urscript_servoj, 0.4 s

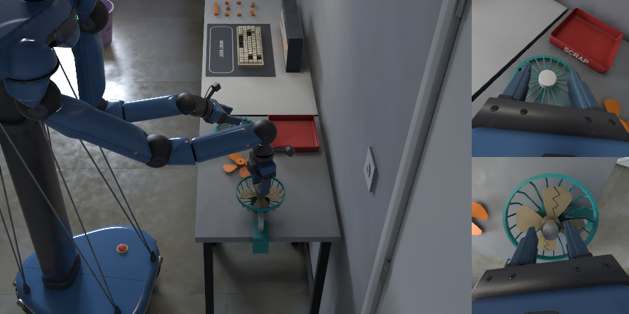R joints -19 45 55 0 -100 168, 648 -14 871, 0 0 -100, 52 -85 0, 45. L joints 9 -12 113 -29 -51 -145, 508 367 840, 67 49 -55, 59 -81 0, 62. Torso joints 640. Camera 730 -1404 2251, -9 74 -67, 99 13 1
servoj([-0.3401, 0.7910, 0.9551, 0.0005, -1.7478, 2.9302]) # right
rq_move(132) # right
servoj([0.1500, -0.2066, 1.9642, -0.5108, -0.8977, -2.5302]) # left
rq_move(87) # left
set_torso([0.640])

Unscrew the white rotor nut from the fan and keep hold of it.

servoj([-0.3394, 0.7877, 0.9415, 0.0005, -1.7301, 2.9295]) # right
servoj([0.1380, -0.2254, 2.0068, -0.5156, -0.9215, -2.5211]) # left
